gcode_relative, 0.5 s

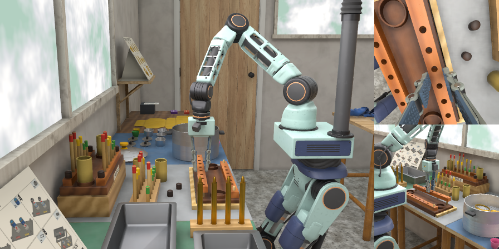R 416 87 90, 0 -2 -100, 100 0 0, 28. Base. Camera 490 1442 541, -2 -98 -21, -100 2 0

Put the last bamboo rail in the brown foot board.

G91 G1 X0.4 Y0.4 Z-23.5 A0.1 B0.1 C0.1 S18.7
